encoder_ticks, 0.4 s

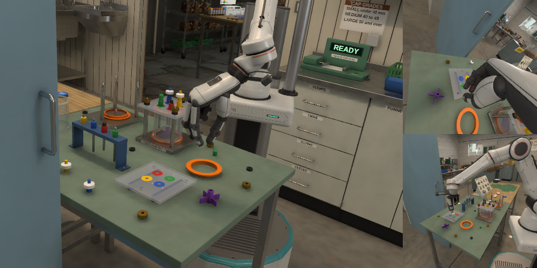R joints -3 26 99 -62 59 80, 685 -77 170, -1 0 -100, 45 -90 0, 9, tips 21 51 177, 34 82 178, 9 82 178, -14 57 94, -30 55 85. Torso joints 540. Base. Camera 1745 91 611, -92 -16 -37, -21 97 11
2009,2340,3170,1344,2718,2955,9,21,51,177,34,82,178,9,82,178,-14,57,94,-30,55,85,540,0,0,2048

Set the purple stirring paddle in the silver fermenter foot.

1954,2501,3020,1326,2792,3035,9,21,51,177,34,82,178,9,81,178,-14,57,94,-30,55,84,540,0,0,2048
